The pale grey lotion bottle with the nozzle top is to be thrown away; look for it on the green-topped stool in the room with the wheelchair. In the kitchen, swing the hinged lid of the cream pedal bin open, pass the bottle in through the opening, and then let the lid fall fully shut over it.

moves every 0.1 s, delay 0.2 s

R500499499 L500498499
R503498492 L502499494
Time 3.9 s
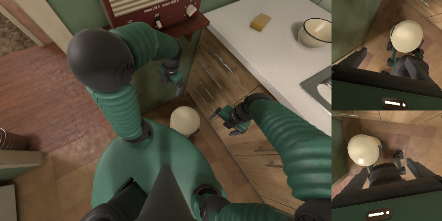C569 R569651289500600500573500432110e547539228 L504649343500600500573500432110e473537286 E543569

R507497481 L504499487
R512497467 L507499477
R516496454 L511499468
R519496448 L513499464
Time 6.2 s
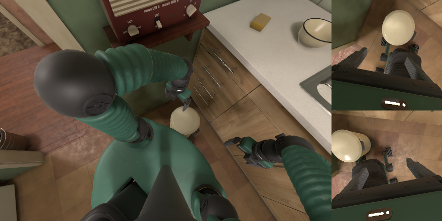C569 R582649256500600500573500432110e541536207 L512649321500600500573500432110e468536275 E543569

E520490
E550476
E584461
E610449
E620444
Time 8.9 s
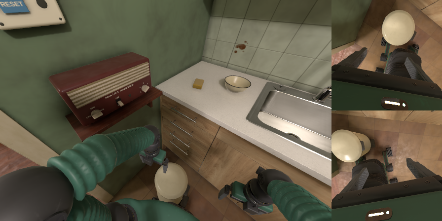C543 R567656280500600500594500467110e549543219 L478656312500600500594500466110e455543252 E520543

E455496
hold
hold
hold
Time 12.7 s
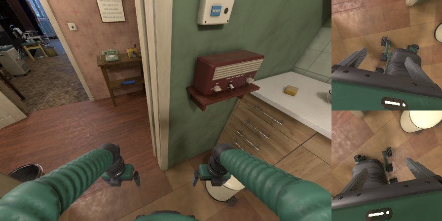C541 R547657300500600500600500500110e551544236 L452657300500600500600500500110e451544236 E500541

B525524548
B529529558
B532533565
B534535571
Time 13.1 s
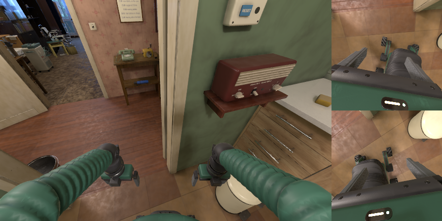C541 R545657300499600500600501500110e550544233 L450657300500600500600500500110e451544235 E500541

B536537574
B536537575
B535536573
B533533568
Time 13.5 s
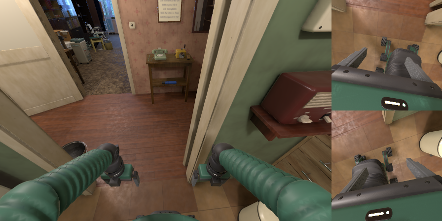C541 R546657300500600500600500500110e551544232 L451657300500600500600500500110e452544235 E500541

B530530561
B526526552
B521520542
B515514530
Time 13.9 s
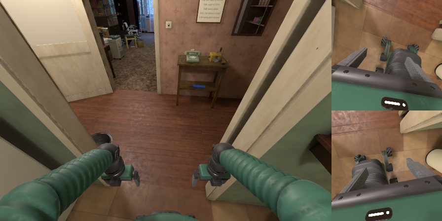C541 R546657300500600500600500500110e552544233 L451657300500600500600500500110e452544235 E500541

B508508516
hold
hold
hold
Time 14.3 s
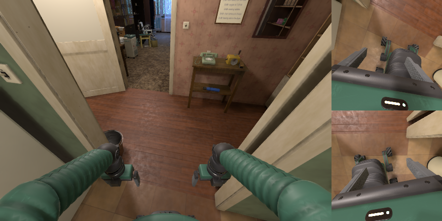C541 R547657300500600500600500500110e551544235 L452657300500600500600500500110e452544235 E500541

hold
hold
hold
hold
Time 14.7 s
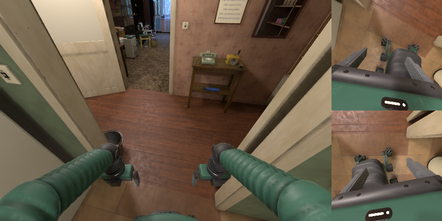C541 R546657300500600500600500500110e550544236 L451657300500600500600500500110e450544236 E500541

hold
B504500500
B511500501
B520500502
B529500503
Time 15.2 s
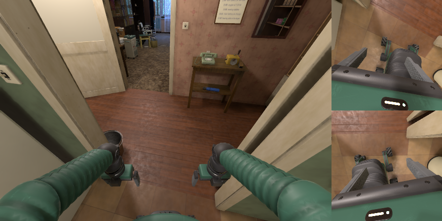C541 R546657301500600500600500500110e550544237 L451657300500600500600500500110e450544237 E500541

B537500503
B544500504
B550500504
B556500505
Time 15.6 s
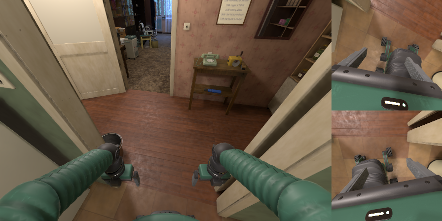C541 R546657300500600500600500500110e550544237 L451657300500600500600500500110e450544236 E500541

B560500505
B564501506
B567501506
B569500506
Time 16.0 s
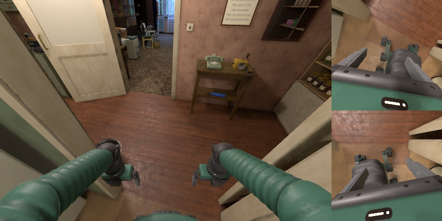C541 R546657300500600500600500500110e550544236 L451657300500600500600500500110e450544236 E500541

B570500506
B570500506
B568501506
B564501506
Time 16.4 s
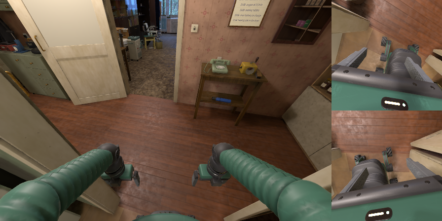C541 R546657300500600500600500500110e550544236 L451657300500600500600500500110e450544236 E500541

B561500506
B556500505
B550500504
B544500504
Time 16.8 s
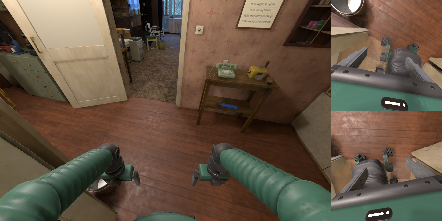C541 R546657300500600500600500500110e550544236 L451657300500600500600500500110e450544236 E500541

B537500503
B529501503
B521500502
B512500501
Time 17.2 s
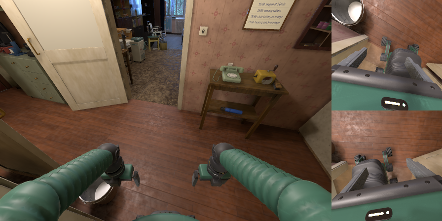C541 R546657300500600500600500500110e550544235 L451657300500600500600500500110e450544235 E500541

B505500500
B503500500
B507500501
B512500502
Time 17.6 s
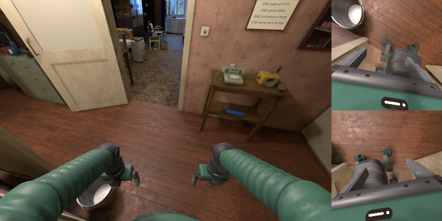C541 R546657300500600500600500500110e550544236 L451657300500600500600500500110e450544235 E500541

B517500502
B522500502
B526500503
B531500504
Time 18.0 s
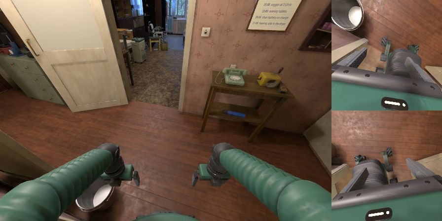C541 R546657300500600500600500500110e550544236 L451657300500600500600500500110e450544236 E500541

B535501504
B539501505
B543500505
B547500506
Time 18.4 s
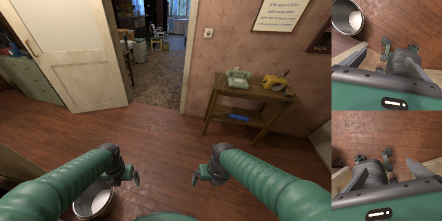C541 R546657300500600500600500500110e550544236 L451657300500600500600500500110e450544236 E500541

B551501506
B554501506
B557500507
B560500507
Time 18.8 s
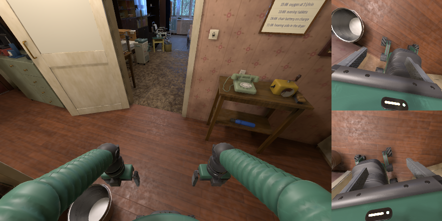C541 R546657300500600500600500500110e550544236 L451657300500600500600500500110e450544236 E500541

B563501507
B565501508
B567501508
B569501508
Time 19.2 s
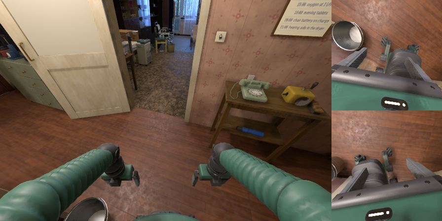C541 R546657300500600500600500500110e550544236 L451657300500600500600500500110e450544236 E500541

B571501509
B572501509
B573501509
B574501509
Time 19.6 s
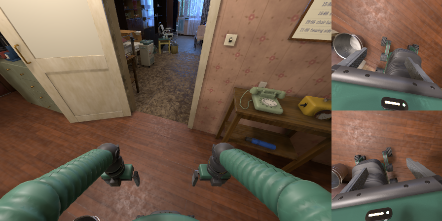C541 R546657300500600500600500500110e550544236 L451657300500600500600500500110e450544236 E500541

B575501509
B575501508
B574500508
B573500509
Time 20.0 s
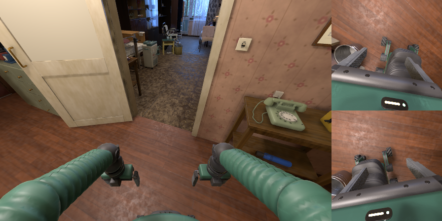C541 R546657300500600500600500500110e550544236 L451657300500600500600500500110e450544236 E500541

B573501509
B572501509
B570501508
B568501508
